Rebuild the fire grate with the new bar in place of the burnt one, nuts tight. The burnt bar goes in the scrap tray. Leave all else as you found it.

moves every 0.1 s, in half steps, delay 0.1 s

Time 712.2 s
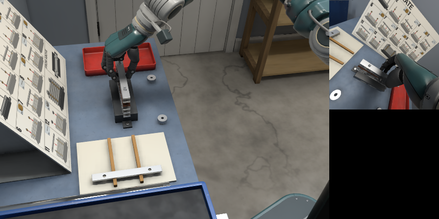C546 R481672448500600499402500479014t515532624i524562626m506562626r490540565l479539560e563619513

Rt502516494r500500497l501500497
Ri499491497m499491496r500500497l501500497
Rr500500497
Rt501515495r500500497l500500498
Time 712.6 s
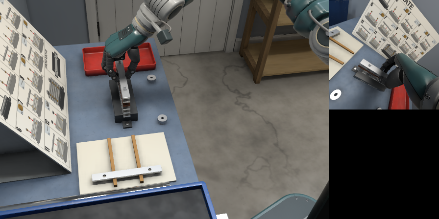C546 R481672448500600499402500479013t515533624i524561625m506561625r490540562l479539556e563619513

R503490500r500500497l500500498
R503476500
R504462498r500501497l500501498
R504454498
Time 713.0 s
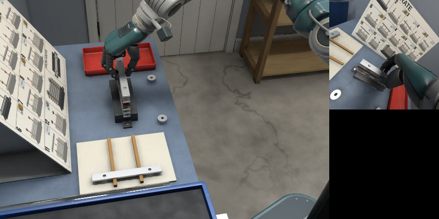C546 R481668448500600499402500479013t515533624i524561625m506561625r490540559l479540554e564619513

R502456487500490500500
R501468468500474500500r499501499l500501498
R503482452500458500500
R504492448500444500500
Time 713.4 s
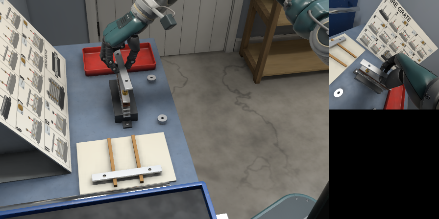C546 R481662443500600499407500463013t515533624i524561625m506561625r490541557l478541552e561623512

R504496448499438502500r500501499l500501499
R503498452497436500500
R504498455497436500500
R504498455499436502500
